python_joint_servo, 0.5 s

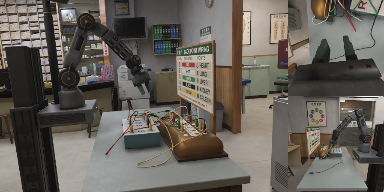R joints -8 16 123 -38 30 -70, 487 -2 204, 32 -27 -91, -91 -36 -21, 36. Torso joints 546. Base. Camera 323 -1284 390, 11 98 -16, 99 -12 -6
arm.servo_j([-0.131, 0.272, 2.142, -0.666, 0.524, -1.224])
arm.gripper.move(0.036)
torso.move(0.546)
base.move(0.000, 0.000, 0.000)

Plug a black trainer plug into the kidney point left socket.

arm.servo_j([-0.421, 0.555, 1.916, -1.363, 0.528, -0.912])
